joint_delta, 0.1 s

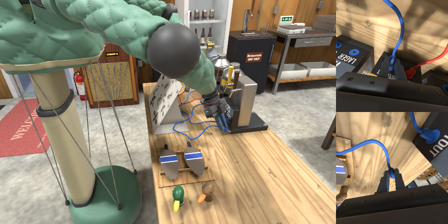R joints 73 50 -112 107 -143 73 -47, 714 -333 101, 35 -33 -88, 81 58 11, 15. L joints 75 24 -117 99 -144 51 -73, 732 -30 76, 43 -18 -89, -3 98 -21, 15. Torso joints 942. Base. Camera 363 -1093 664, 10 85 -51, 99 -13 -2

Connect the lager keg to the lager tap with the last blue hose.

R514487478519461436424485 L495495498490500497497485 B500500500
